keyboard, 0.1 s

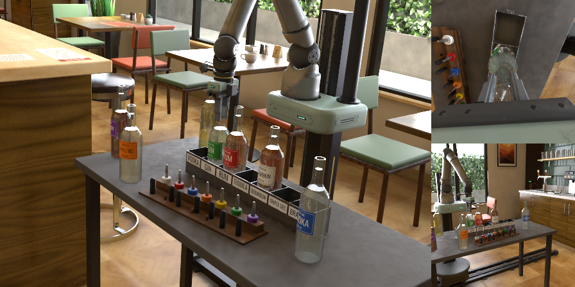R 50 517 1804, 0 100 0, 60 0 80, 27. Base. Camera 749, 2 32 95, 100 -6 0

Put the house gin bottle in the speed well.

> f2 z25
